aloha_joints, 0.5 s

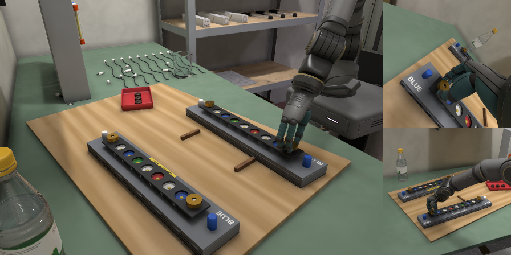R joints -42 20 -11 108 -22 17 37, 481 254 71, -1 1 -100, 96 27 0, 21, tips 12 22 104, 18 55 105, 4 55 105. Torso joints 461. Base. Camera 910 655 411, -38 -80 -47, -90 44 -3
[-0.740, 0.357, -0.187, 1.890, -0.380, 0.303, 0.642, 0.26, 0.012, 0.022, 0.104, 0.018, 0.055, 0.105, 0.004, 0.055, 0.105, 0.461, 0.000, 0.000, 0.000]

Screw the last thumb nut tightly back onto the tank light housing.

[-1.168, 0.637, -0.564, 1.559, -0.392, 0.920, 1.599, 0.08, 0.014, 0.034, 0.101, 0.017, 0.047, 0.103, 0.004, 0.050, 0.104, 0.461, 0.000, 0.000, 0.000]
